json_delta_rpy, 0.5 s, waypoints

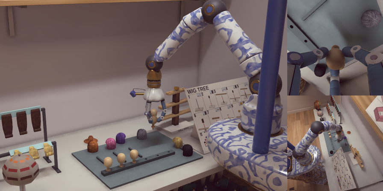R 500 159 148, -1 0 -100, 40 -92 0, 28, tips 0 -22 146, 19 11 146, -19 11 147. Base. Camera -735 1090 747, 78 -55 -30, -58 -82 1

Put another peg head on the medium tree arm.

{"arm": {"position": {"x": 78.4, "y": -88.2, "z": 37.5}, "rotation": {"roll": -0.7, "pitch": 0.4, "yaw": -5.6}, "grip": 0.09, "thumb": {"thumb_x": 0.0, "thumb_y": 7.1, "thumb_z": -2.7}, "index": {"index_x": -10.0, "index_y": -7.0, "index_z": -4.0}, "middle": {"middle_x": 12.0, "middle_y": -5.0, "middle_z": -5.0}}, "base": {"forward": 0.0, "left": -0.2, "turn_left": 0.0}}
